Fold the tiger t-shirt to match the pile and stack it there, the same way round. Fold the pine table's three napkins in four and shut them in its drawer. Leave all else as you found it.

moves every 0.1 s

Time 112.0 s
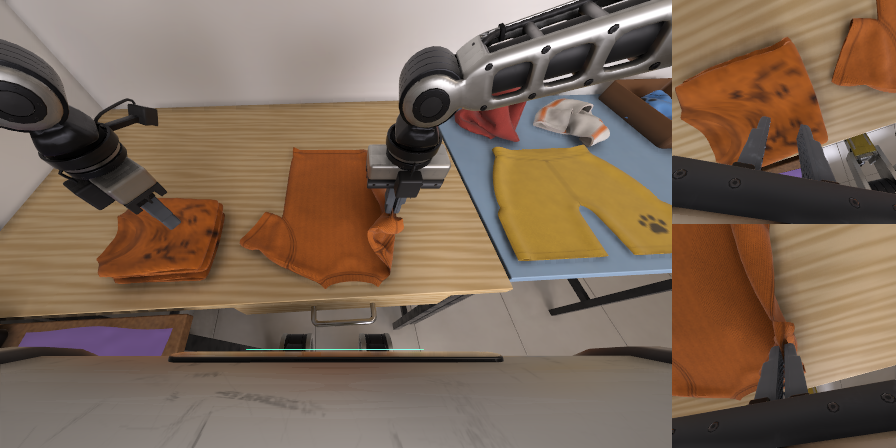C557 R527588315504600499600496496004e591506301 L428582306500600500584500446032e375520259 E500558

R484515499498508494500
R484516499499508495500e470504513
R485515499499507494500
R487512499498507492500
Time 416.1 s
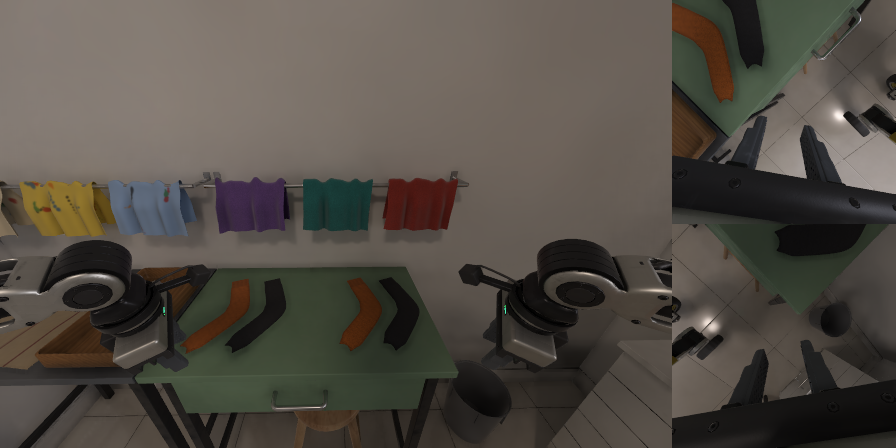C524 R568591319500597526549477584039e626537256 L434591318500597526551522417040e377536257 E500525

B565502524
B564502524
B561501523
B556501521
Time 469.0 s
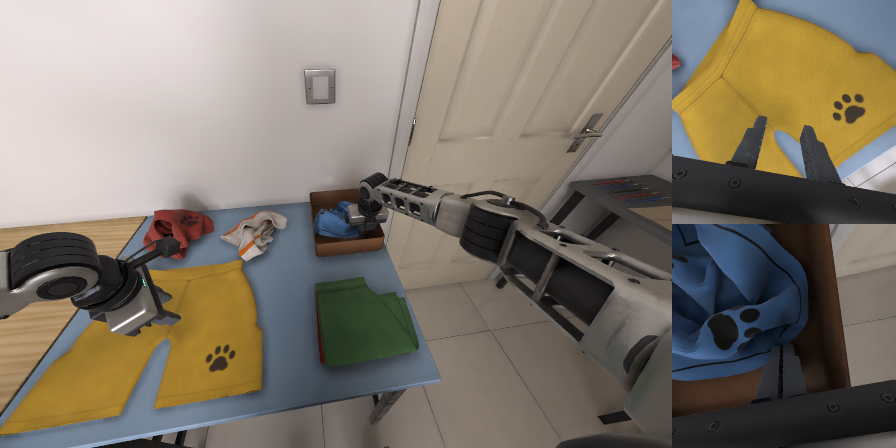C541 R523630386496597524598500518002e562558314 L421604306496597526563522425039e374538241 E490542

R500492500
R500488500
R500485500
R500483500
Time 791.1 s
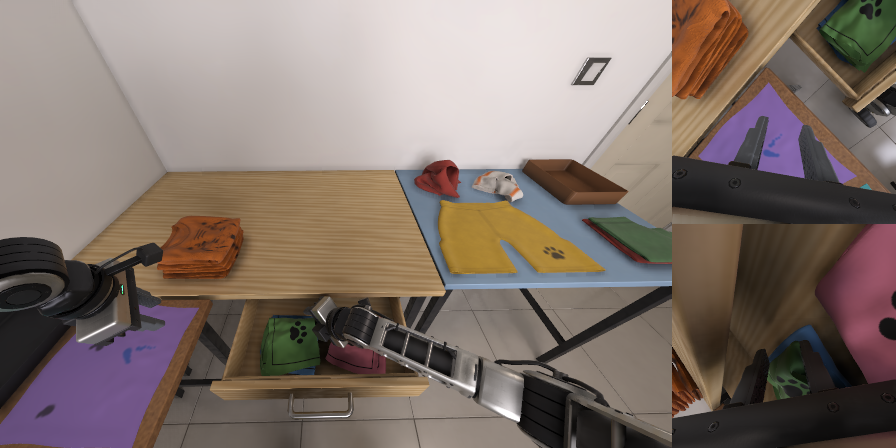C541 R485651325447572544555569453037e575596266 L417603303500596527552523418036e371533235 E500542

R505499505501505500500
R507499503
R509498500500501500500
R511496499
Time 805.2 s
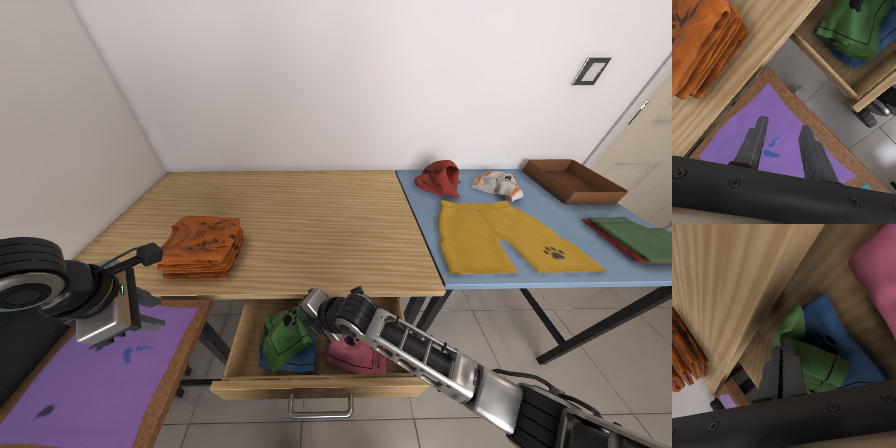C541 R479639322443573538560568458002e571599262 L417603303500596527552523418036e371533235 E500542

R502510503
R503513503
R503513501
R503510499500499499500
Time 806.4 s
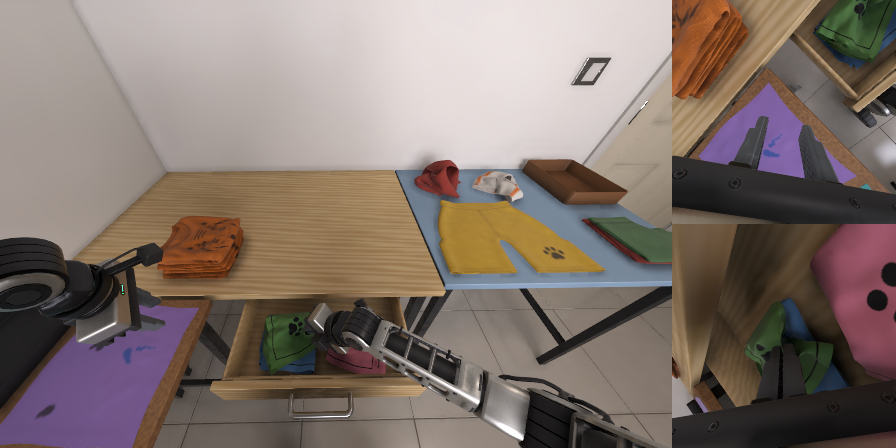C541 R483650317444576533566565461002e574599261 L417603303500596526552523418036e371533235 E500542

R504505494499497498500
R503505493498497498500
R503505494498497498500
R503504495499497497500
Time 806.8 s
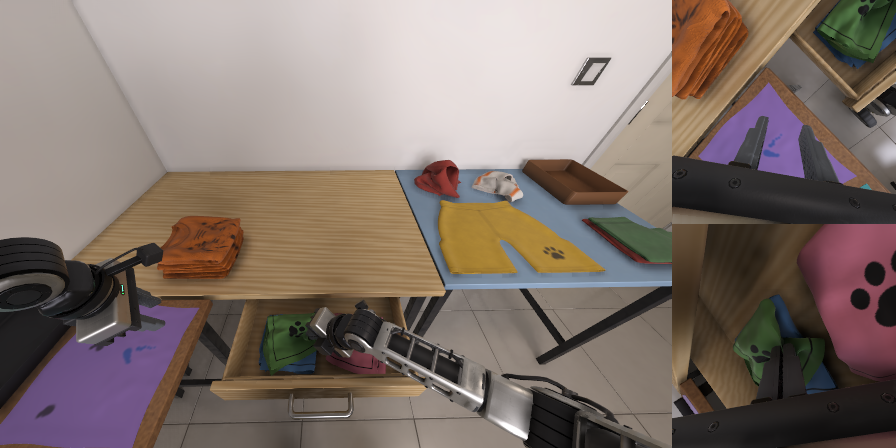C541 R485652314445579529569562462002e576598261 L417603303500596527552523418036e371533235 E500542

R502503495499497497500
R501503495499498498500
R501503496499498498500
R501502497
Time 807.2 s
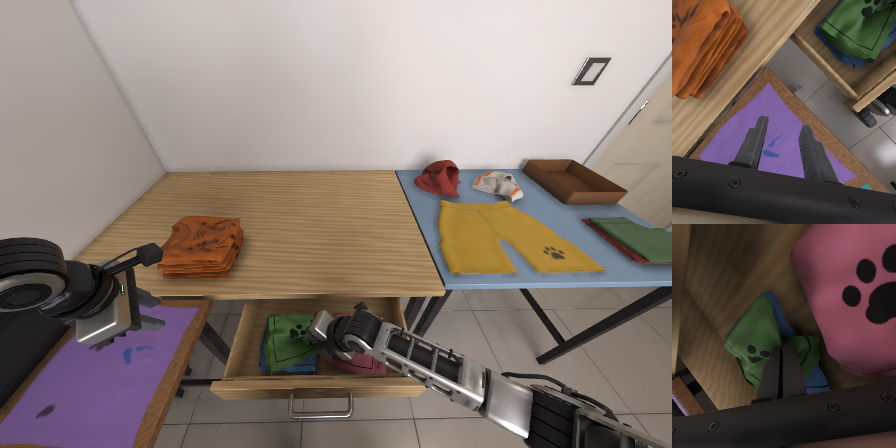C541 R485653312447581526572559464002e576598262 L417603303500596527552523418036e371533235 E500542

hold
hold
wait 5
R500496501501501501500
R501492503501503503500
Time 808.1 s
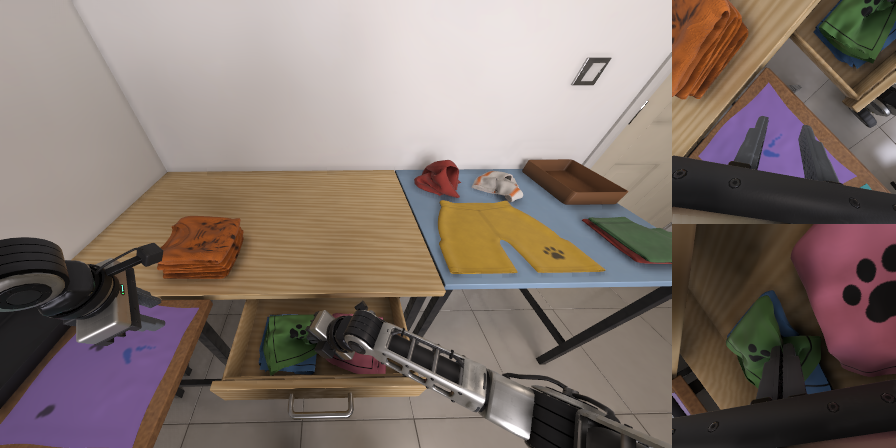C541 R485652312446580527571560464002e576598261 L417603303500596526552523418036e371533235 E500542

R501491504501504503500
R501492504502503503500
R501493504502503503500
R501494505501504503500
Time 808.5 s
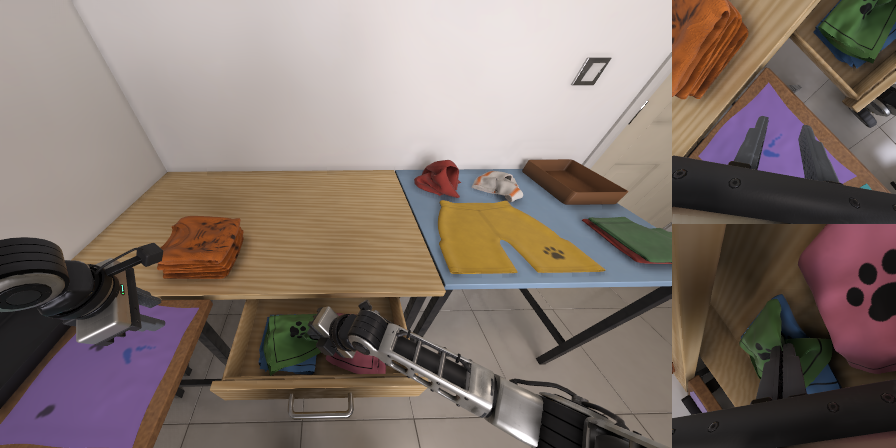C541 R486648314444577532566564461002e578598259 L417603303500596526552523418036e371533235 E500542

R500494505501504502500
R500494505502504502500
R501495505502504503500
R501496505502503503500e503500499
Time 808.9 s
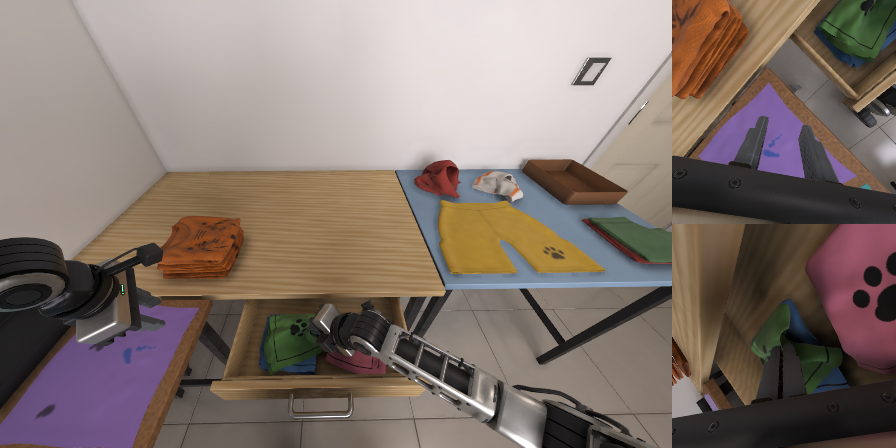C541 R486646316443574537561568459002e578599257 L417603303500596527552523418036e371533235 E500542

R501498504501502501500
hold
hold
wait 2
R499505500500500501500
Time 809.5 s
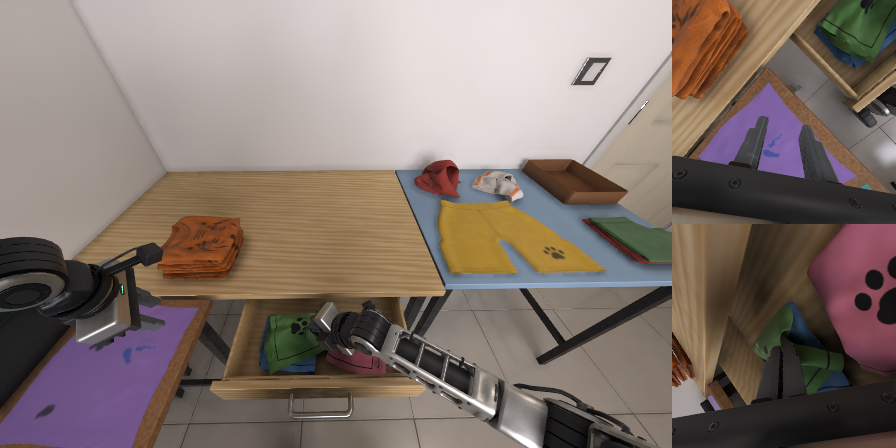C541 R486646317444573538561568459002e578599258 L417603303500596527552523418036e371533235 E500542

R499510499501500502500
R499511498
R499509499501500501500
R499508499501500501500
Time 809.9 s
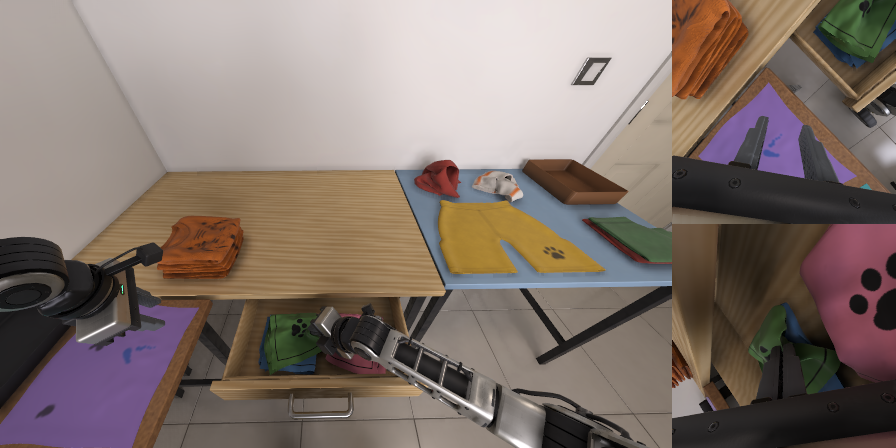C541 R486650317442572539559570460002e577600256 L417603303500596527552523418036e371533235 E500542

R499506499501500502500
R500504500501500502500
R500503500501500501510
R500501500501500501507
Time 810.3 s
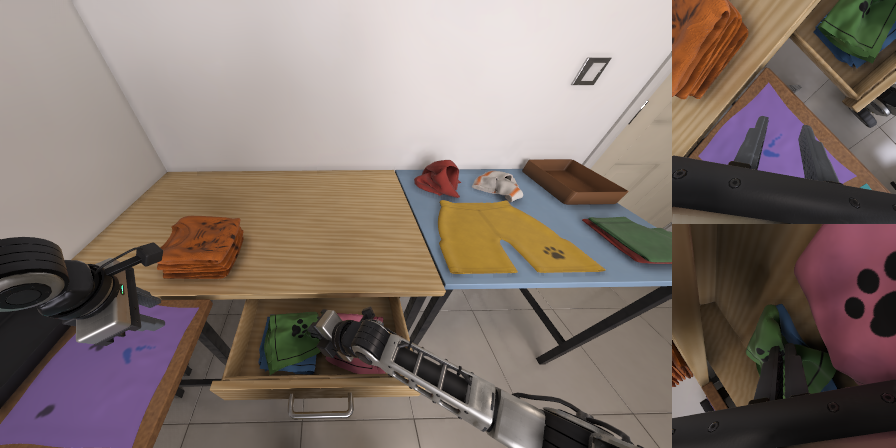C541 R485652317440570540558572461012e577600255 L417603303500596526552523418036e371533235 E500542

R500499500500500500503
R502498500
R502496500500500500507
R502496500
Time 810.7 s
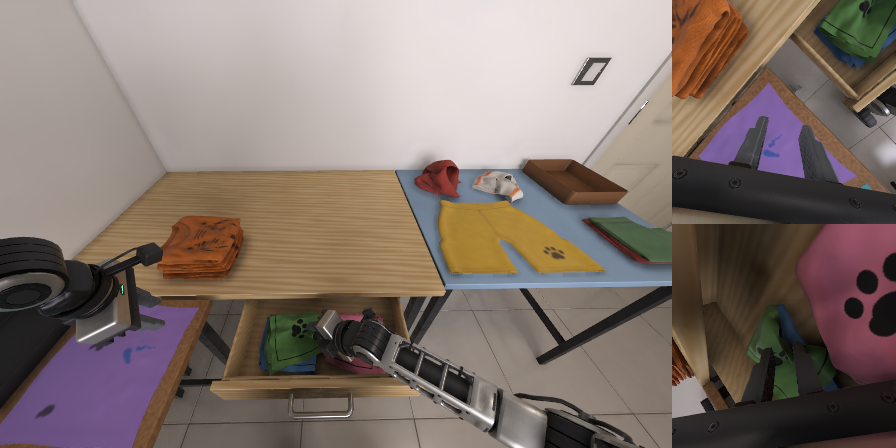C541 R486651316440569540557572461022e578600255 L417603303500596526552523418036e371533235 E500542

R503496499
R506495499
R510494499
R514494498
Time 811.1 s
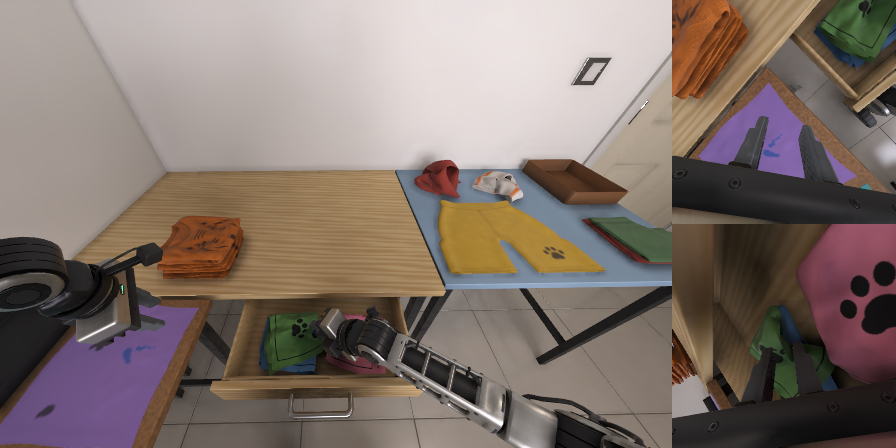C541 R489649316440570540557572461022e581599255 L417603303500596527552523418036e371533235 E500542

R514492498
R512491499
R509489499
R507486499
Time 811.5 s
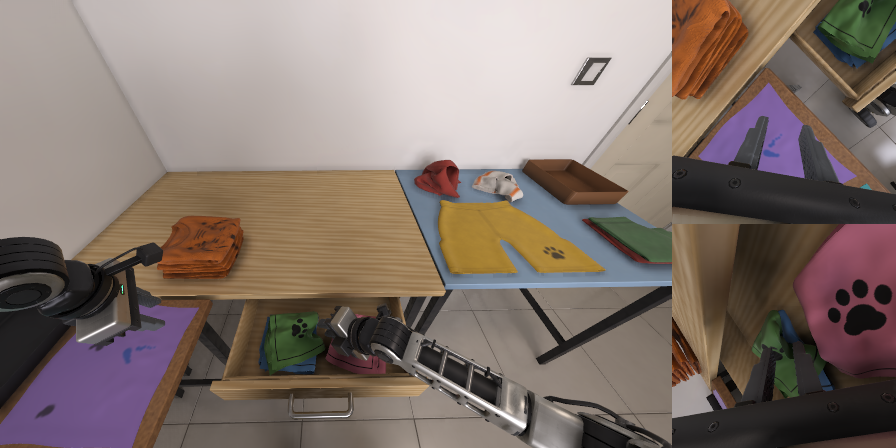C541 R494645315440569540557572461022e586597254 L417603303500596526552523418036e371533235 E500542

R506484499
R504482500e508495504
R503482500e507495504
R502489500e504497502
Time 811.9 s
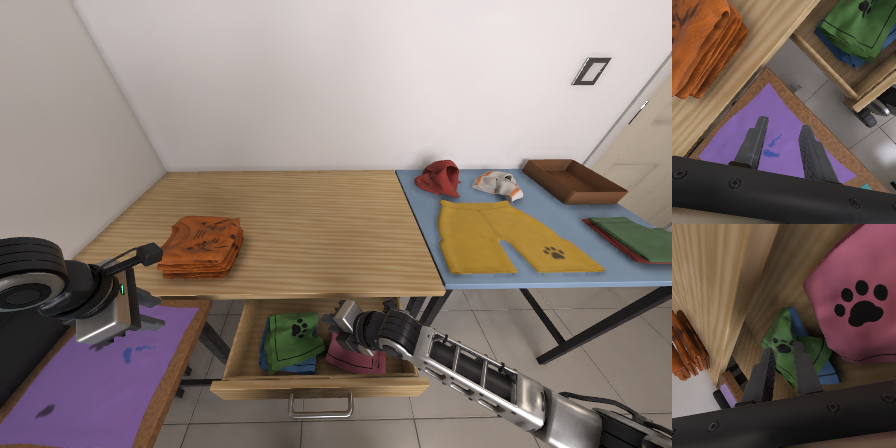C541 R496637315440569540557572461022e590595254 L417603303500596527552523418036e371533235 E500542

R501496500e501499501
hold
hold
R501502498499496495497
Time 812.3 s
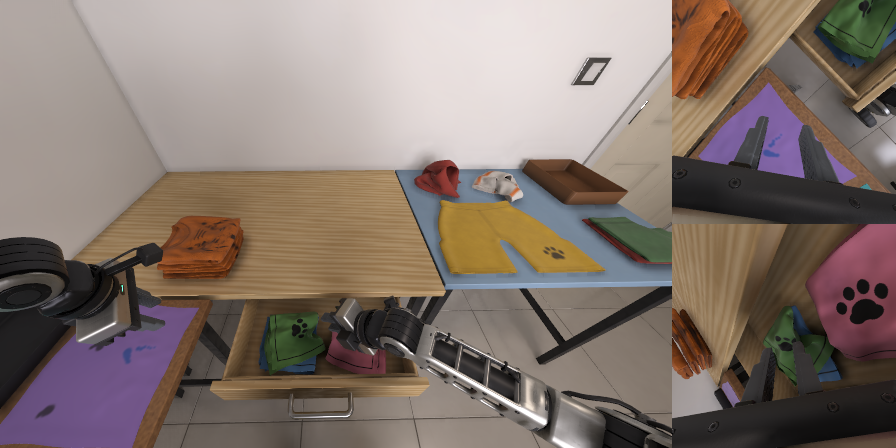C541 R496636315440570540557572461022e590595255 L417603303500596526552523418036e371533235 E500542

R502503495497492489495
R502503494496491487500
R502503493496491487497
R502504493496490487500
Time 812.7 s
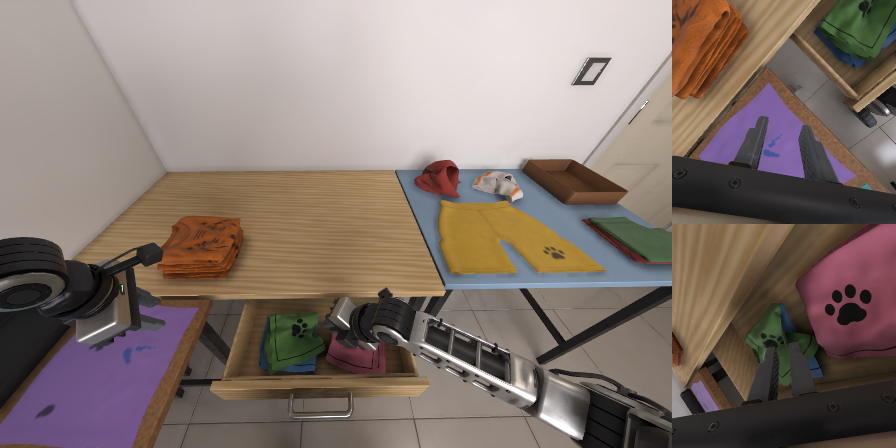C541 R497637312449581529574558466014e589593262 L417603303500596526552523418036e371533235 E500542

R502504494496490487497
R503504495496490487500
R503504495496491487500
R503505495496491487500
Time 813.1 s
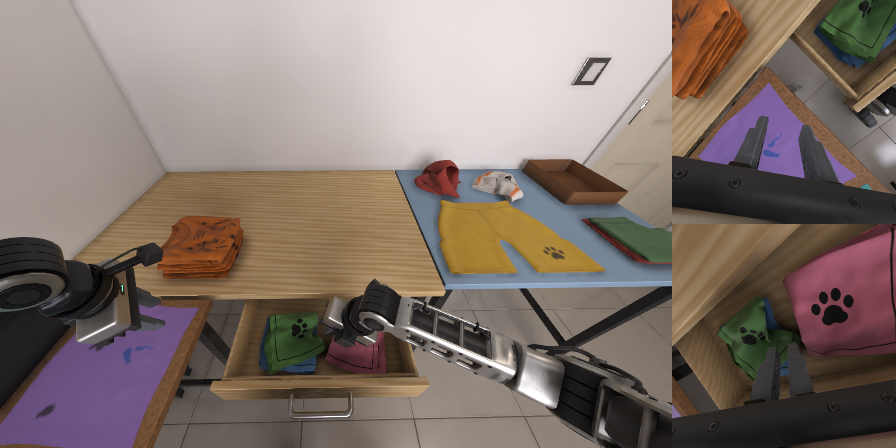C541 R498639310463591518588541475011e584591270 L417603303500596527552523418036e371533235 E500542

R502505495496490488497
R503506496496491488500
R503506496496491487500e485493518
R503506497496490487500
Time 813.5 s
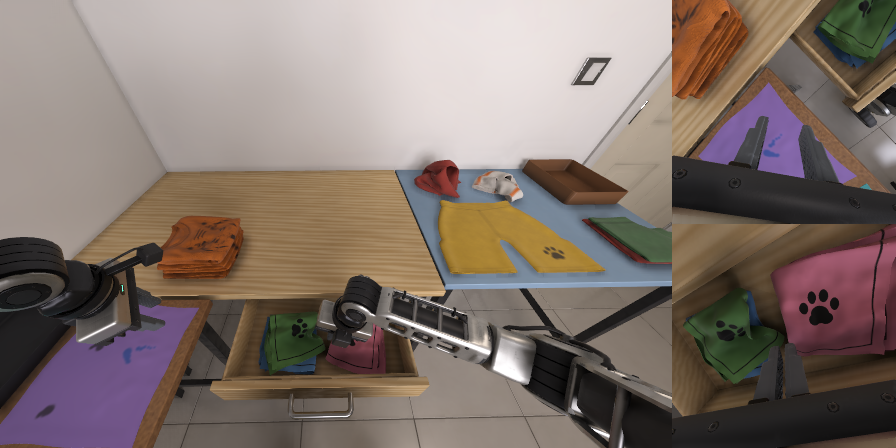C541 R499642308479597508597522487005e578589277 L417603303500596527552523418036e371533235 E500542

R503506498496490487495
R503506497496491487500
R503507497496492488500
R502510499498495493500
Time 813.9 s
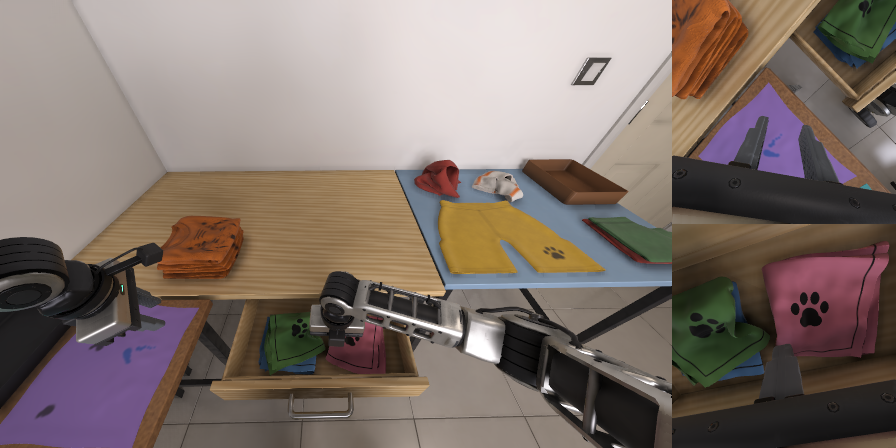C541 R501645307498600500600502500000e570587283 L417603303500596527552523418036e371533235 E500542

R501515499
R500519499
R499522499500500500500
R500522500
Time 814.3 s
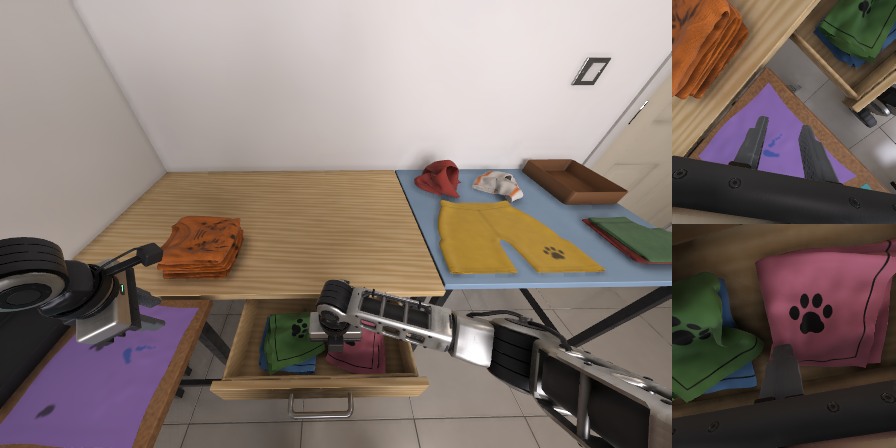C541 R501653307500600500600500501000e568588281 L417603303500596527552523418036e371533235 E500542

R500521500
R500517499
R500512498500500500500
R500507497
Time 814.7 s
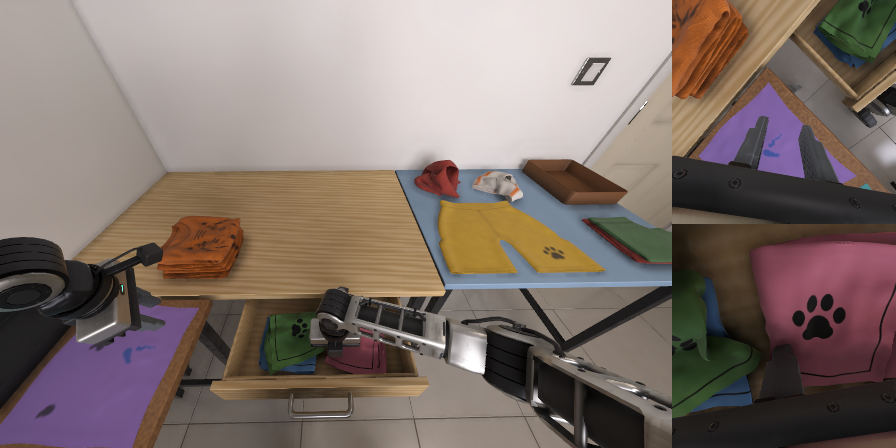C541 R501659307500600500600500501000e566590280 L417603303500596527552523418036e371533236 E500542

R501507494
R501507491
R501507488
R501507487
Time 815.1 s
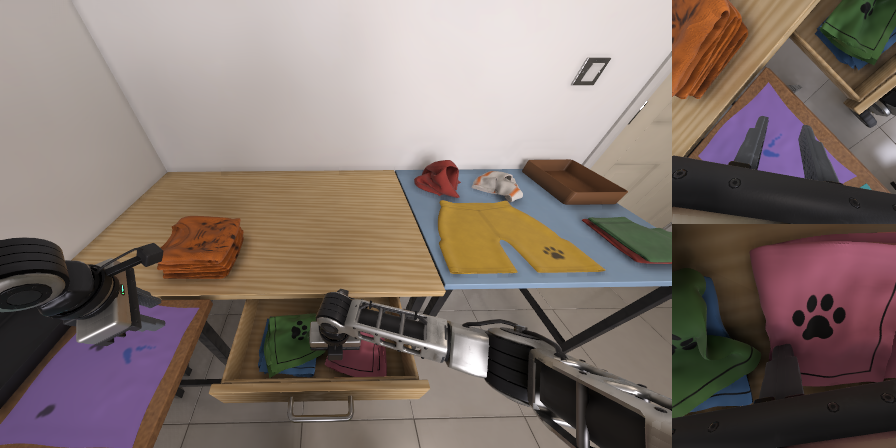C541 R501659305500600501600500501000e567591279 L417603303500596527552523418036e371533236 E500542

R500507487
R500507489
R499506492
R498503495
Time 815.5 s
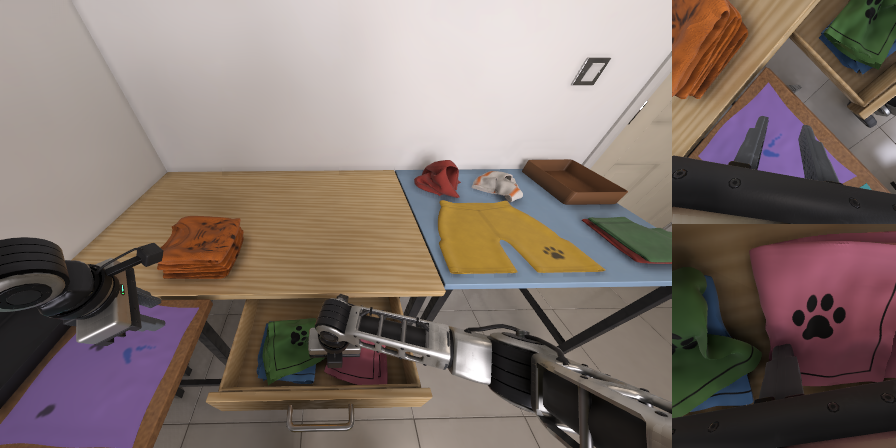C541 R501659301500600500600500501000e568591278 L417603303500596527552523418036e371533236 E500542

R495497498
R493487501e497495507
R491477505
R490471508
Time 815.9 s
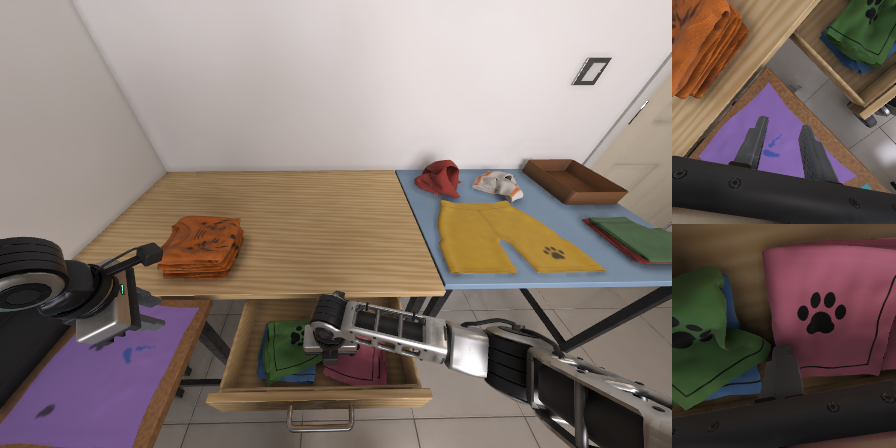C541 R498654302500600500600500501000e566590280 L417603303500596527552523418036e371533235 E500542

R490471509
R494481506
hold
hold
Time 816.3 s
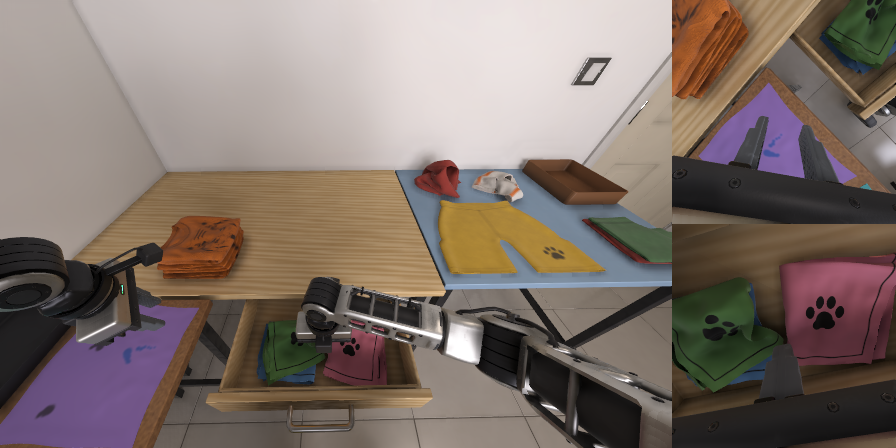C541 R495645304500600500600500501000e564588283 L417603303500596527552523418036e371533235 E500542

hold
hold
R492503499
R485506499
R486508499
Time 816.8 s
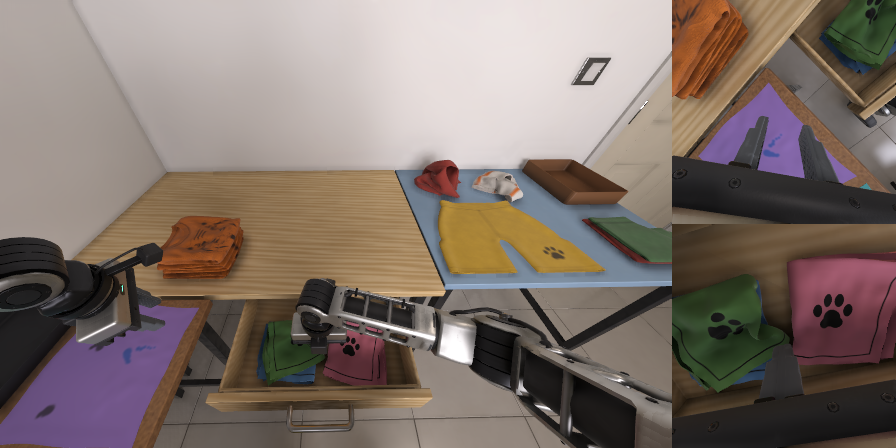C541 R492647304500600500600500501000e561588283 L417603303500596526552523418036e371533235 E500542

R491509500
R496512500
R499513500
R500514500
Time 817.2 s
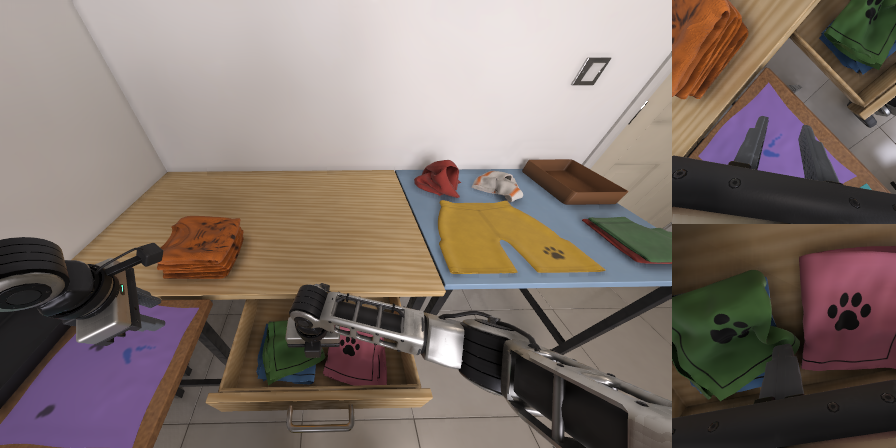C541 R490652304500600500600500501000e558589281 L417603303500596526552523418036e371533235 E500542

R500514500
R500512499
R500508498
R500504497
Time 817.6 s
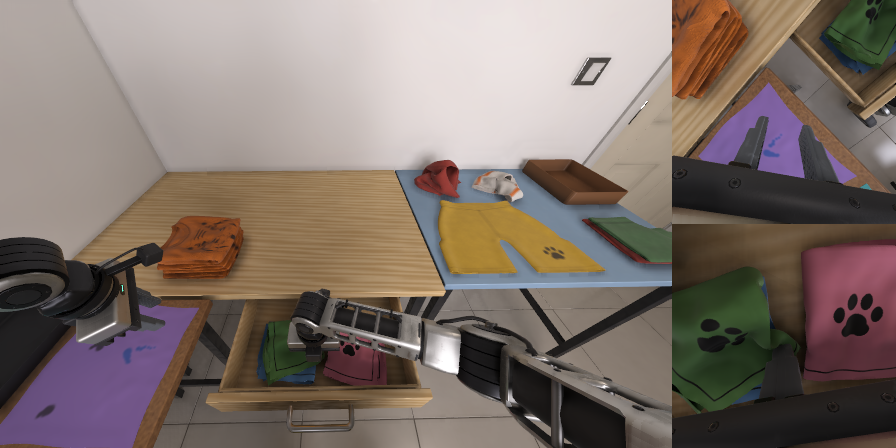C541 R490657303500600500600500501000e557590280 L417603303500596526552523418036e371533235 E500542

R500502495
R501500493
R501500490
R501500488
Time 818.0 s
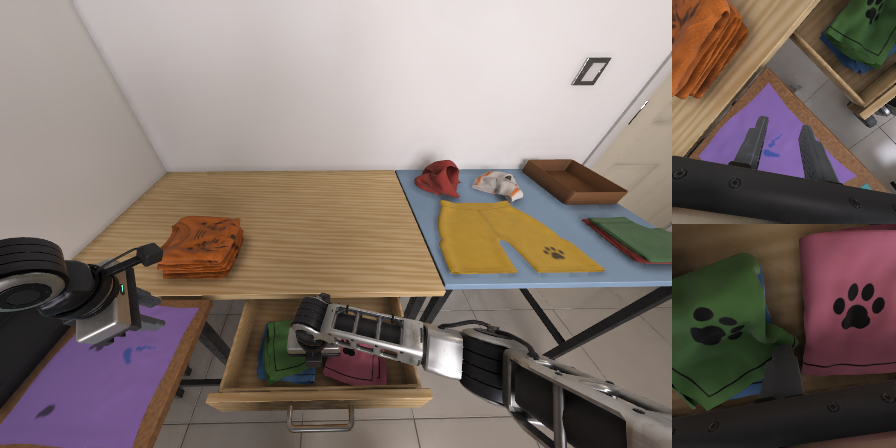C541 R490657300500600500600500501000e558591279 L417603303500596526552523418036e371533235 E500542

R501500488
R501500489
R501500490e503500499
R500500492
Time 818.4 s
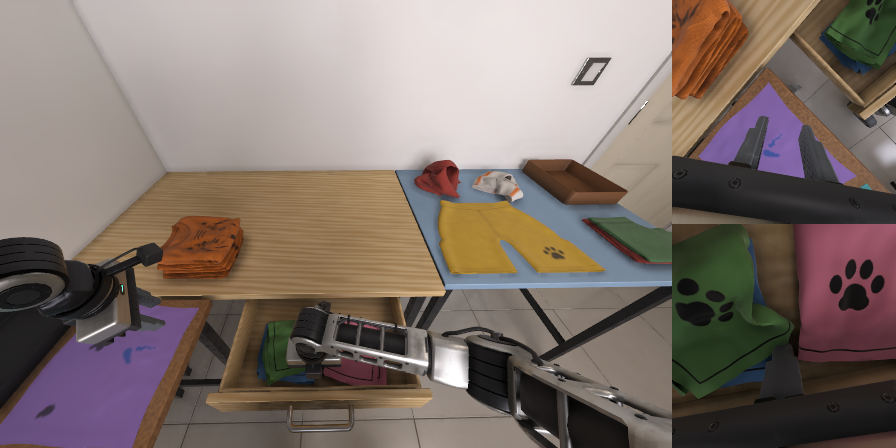C541 R490657295500600500600500501000e559592277 L417603303500596527552523418036e371533235 E500542

R500499495
R501496497
R501492499
R501486501
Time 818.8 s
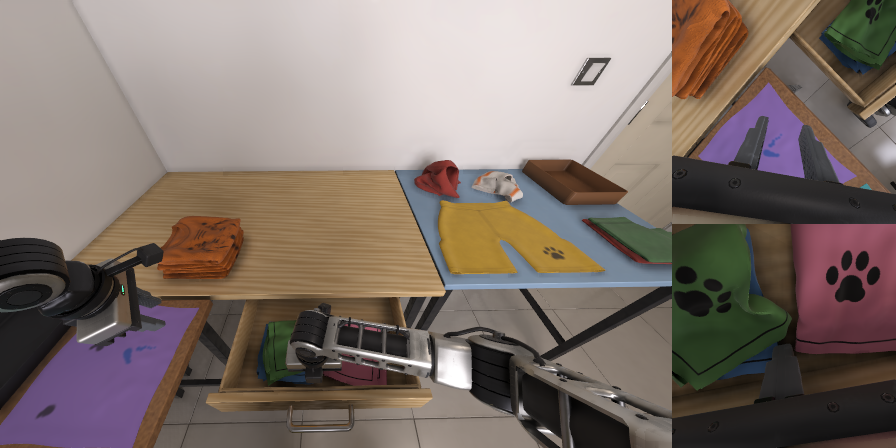C541 R490655294500600500600500501000e560592277 L417603303500596526552523418036e371533236 E500542

R502482501
R503480501
R504479500
R507477500
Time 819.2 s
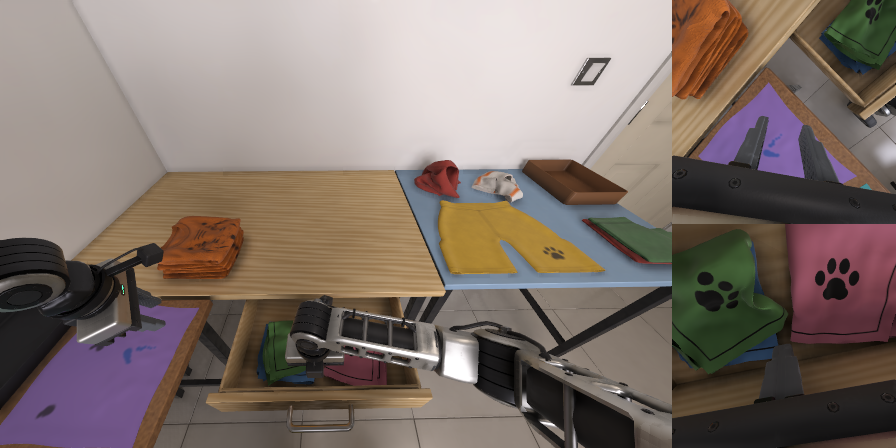C541 R492647294500600500600500501000e562591279 L417603303500596526552523418036e371533235 E500542

R510475501
R511473502
R512473502
R508483501e507494507
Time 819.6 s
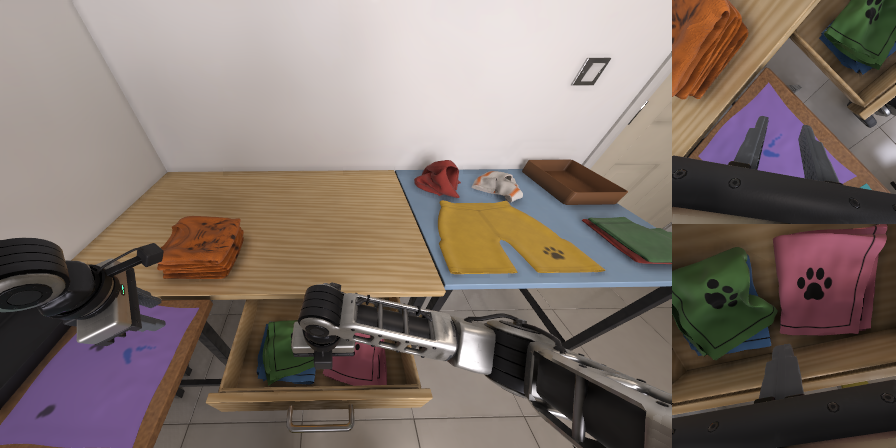C541 R496635295500600500600500501000e567589281 L417603303500596527552523418036e371533236 E500542

hold
hold
hold
R495511507
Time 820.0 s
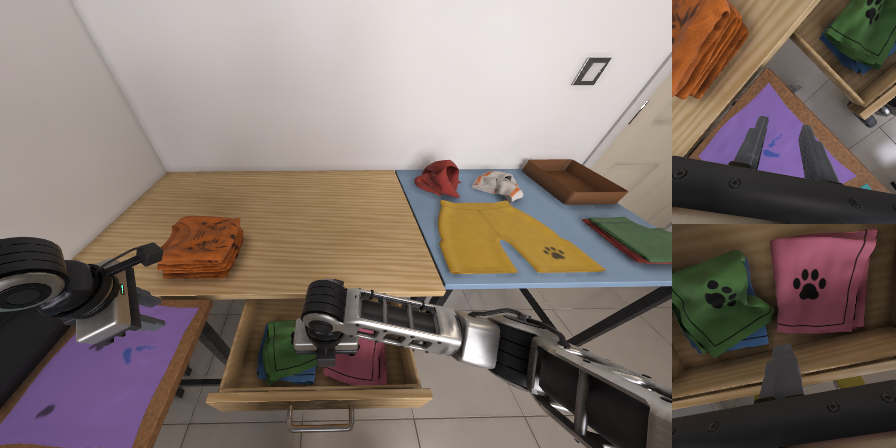C541 R497634295500600500600500501000e568588282 L417603303500596527552523418036e371533235 E500542

R491522514
R490525515
R491523513
R494522510
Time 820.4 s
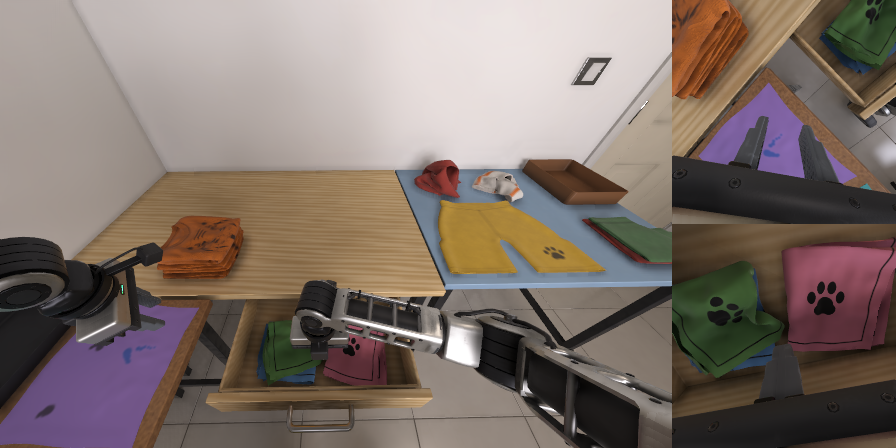C541 R493643301500600499600500501000e563588282 L417603303500596527552523418036e371533235 E500542

R496522507
R498521504
R499520502
R500518500
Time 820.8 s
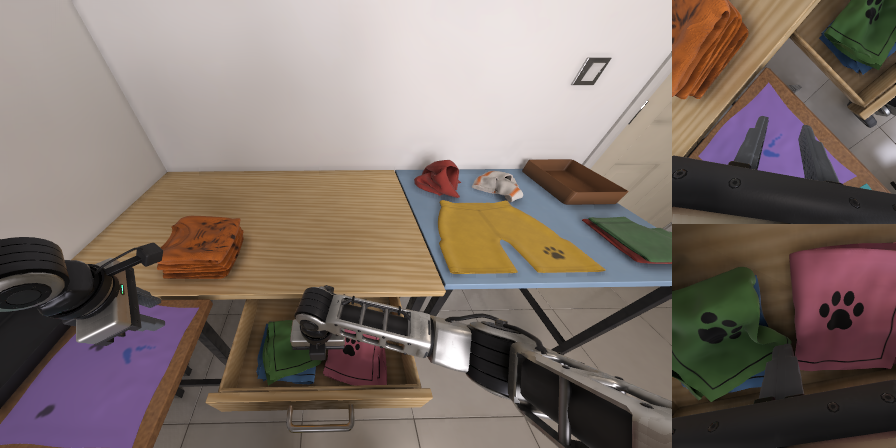C541 R492653303500600499600500501000e560590281 L417603303500596527552523418036e371533235 E500542

R500516500
R500514500
R500511499
R500506499
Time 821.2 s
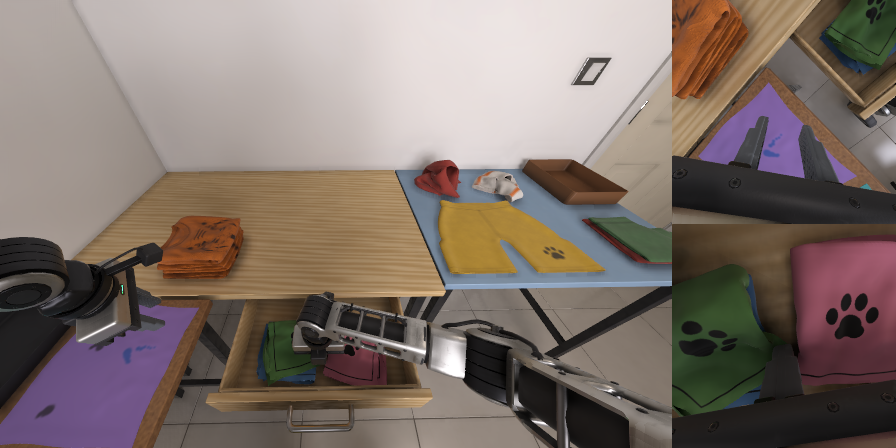C541 R492659303500600500600500501000e559591279 L417603303500596527552523418036e371533235 E500542

hold
R500503498
R500503496
R500503492
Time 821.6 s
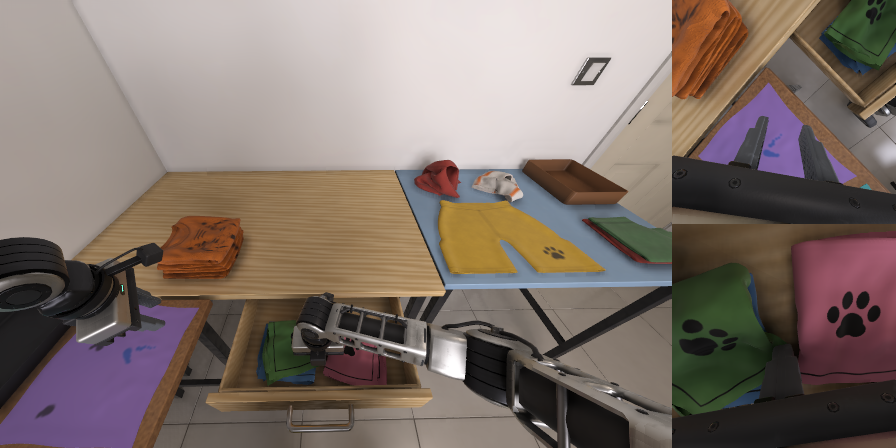C541 R492659302499600500600501501000e559591279 L417603303500596526552523418036e371533235 E500542

R501503490
R501503489
R501503488
R501503488
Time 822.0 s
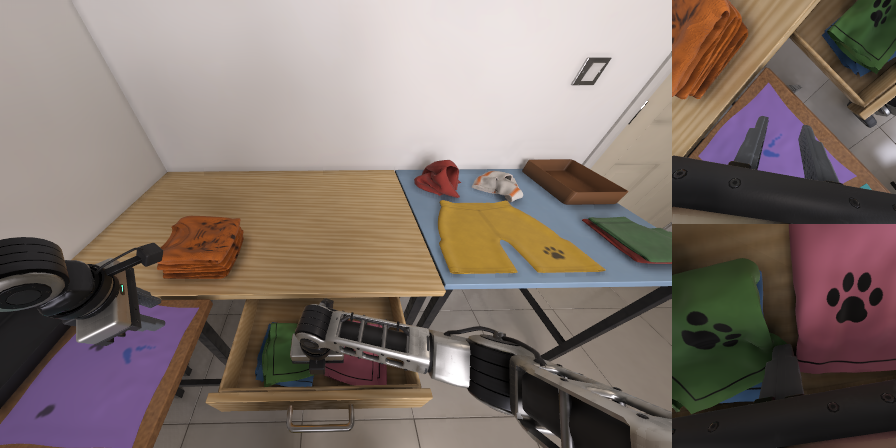C541 R491659298499600500600501501000e560592277 L417603303500596527552523418036e371533236 E500542

R501503489e502501499
R501503491
R501502494
R502498496
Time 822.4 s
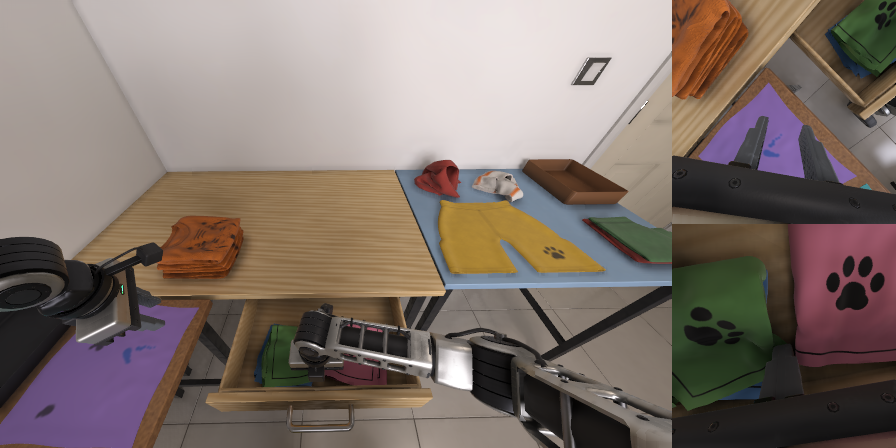C541 R491658295499600500600501501000e561593277 L417603303500596527552523418036e371533235 E500542

R502493498
R500486499
R500480500
R500478501
